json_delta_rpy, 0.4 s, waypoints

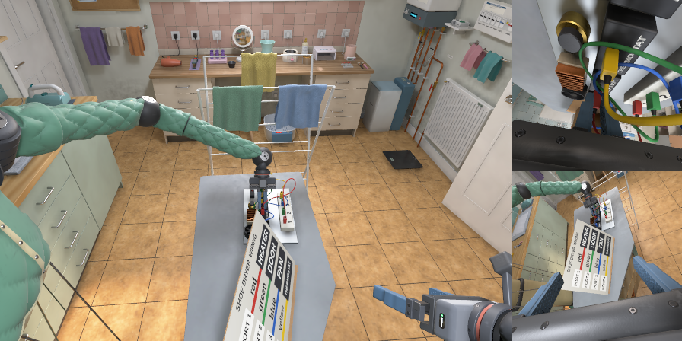R 888 -224 1359, -17 75 -64, 95 -5 -31, 110. L 786 433 924, -13 -68 -72, 98 -18 0, 12. Base. Camera 582 -429 1837, 15 76 -63, 98 -19 1

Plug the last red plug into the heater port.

{"right": {"position": {"x": -0.3, "y": 0.0, "z": 0.2}}, "left": {"position": {"x": -0.3, "y": 0.3, "z": -16.6}, "grip": 0.00}}
